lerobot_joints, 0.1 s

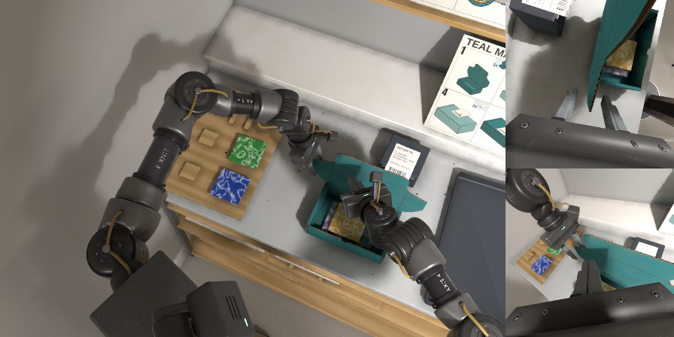R joints 84 20 -90 99 -35 -19 -83, 607 61 284, 42 69 -59, 86 -52 1, 0. L joints 98 27 -124 80 -41 18 -102, 632 201 157, 11 -33 -94, -95 -33 0, 44. Torso joints 873. Base. Camera 69 -204 1574, 27 33 -90, 70 -71 -5
{"right_j1.pos": 84.4, "right_j2.pos": 20.5, "right_j3.pos": -90.4, "right_j4.pos": 98.7, "right_j5.pos": -35.2, "right_j6.pos": -19.0, "right_j7.pos": -83.3, "right_grip.pos": 0, "left_j1.pos": 97.8, "left_j2.pos": 27.5, "left_j3.pos": -124.2, "left_j4.pos": 79.8, "left_j5.pos": -40.7, "left_j6.pos": 17.5, "left_j7.pos": -102.4, "left_grip.pos": 40, "t1.pos": 873.1, "forward.pos": 0.0, "left.pos": 0.0, "turn_left.pos": 0.0}

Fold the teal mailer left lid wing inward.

{"right_j1.pos": 85.6, "right_j2.pos": 15.9, "right_j3.pos": -89.1, "right_j4.pos": 92.3, "right_j5.pos": -35.7, "right_j6.pos": -19.8, "right_j7.pos": -80.7, "right_grip.pos": 0, "left_j1.pos": 96.9, "left_j2.pos": 27.0, "left_j3.pos": -124.3, "left_j4.pos": 79.1, "left_j5.pos": -40.2, "left_j6.pos": 17.1, "left_j7.pos": -102.6, "left_grip.pos": 40, "t1.pos": 873.0, "forward.pos": 0.0, "left.pos": 0.0, "turn_left.pos": 0.0}
